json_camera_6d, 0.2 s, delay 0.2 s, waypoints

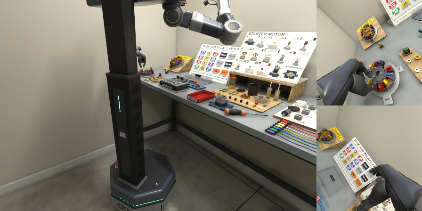R 414 -497 1189, 1 92 40, 50 -35 79, 96, tips 15 -12 123, 21 106 124, 4 106 125, -13 107 122, -28 104 102. L -143 -358 1592, 6 89 45, -69 36 -63, 7, tips 15 -31 125, 15 -63 126, 7 -43 73, -10 -39 64, -22 -39 58. Base. Camera 1267, -1 -91 -40
{"right": {"position": [0.414, -0.497, 1.189], "rotation": [-0.867, -0.195, 0.458, 0.498, -0.353, 0.792], "gripper": 0.096, "thumb": [0.015, -0.012, 0.123], "index": [0.021, 0.106, 0.124], "middle": [0.004, 0.106, 0.125], "ring": [-0.013, 0.107, 0.122], "little": [-0.028, 0.104, 0.102]}, "left": {"position": [-0.143, -0.358, 1.592], "rotation": [0.725, 0.272, -0.633, -0.687, 0.359, -0.632], "gripper": 0.007, "thumb": [0.015, -0.031, 0.125], "index": [0.015, -0.063, 0.126], "middle": [0.007, -0.043, 0.073], "ring": [-0.010, -0.039, 0.064], "little": [-0.022, -0.039, 0.058]}, "base": [0.000, 0.000, 0.000]}

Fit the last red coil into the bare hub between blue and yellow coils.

{"right": {"position": [0.414, -0.497, 1.190], "rotation": [-0.867, -0.194, 0.459, 0.498, -0.354, 0.792], "gripper": 0.096, "thumb": [0.015, -0.012, 0.123], "index": [0.021, 0.106, 0.124], "middle": [0.004, 0.106, 0.125], "ring": [-0.013, 0.107, 0.122], "little": [-0.028, 0.104, 0.102]}, "left": {"position": [-0.122, -0.381, 1.639], "rotation": [0.974, 0.085, -0.211, -0.226, 0.453, -0.862], "gripper": 0.007, "thumb": [0.015, -0.031, 0.124], "index": [0.015, -0.062, 0.126], "middle": [0.006, -0.043, 0.074], "ring": [-0.010, -0.040, 0.065], "little": [-0.021, -0.040, 0.058]}, "base": [0.000, 0.000, 0.000]}
